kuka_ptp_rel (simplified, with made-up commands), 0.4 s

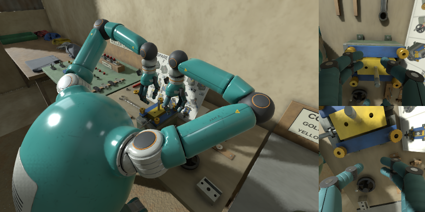R joints 124 62 -62 124 -66 99 -73, 367 -94 995, 0 0 -100, 97 -24 0, 32, tips 0 -25 145, 12 25 147, -12 25 147. L joints 149 58 -89 122 -57 80 89, 352 46 997, 0 0 -100, 100 -3 0, 33, tips 0 26 145, 12 -25 147, -12 -24 146. Torso joints 377. Base. Camera -96 -437 1453, 58 54 -61, 69 -72 2

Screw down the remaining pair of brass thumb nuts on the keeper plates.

R: PTP_REL {A1 -1.46, A2 -3.08, A3 0.43, A4 -6.54, A5 -2.88, A6 2.29, A7 -43.50}
R: GRIP(32.7)
L: PTP_REL {A1 2.63, A2 0.35, A3 0.40, A4 5.26, A5 1.89, A6 -2.36, A7 45.10}
L: GRIP(33.2)
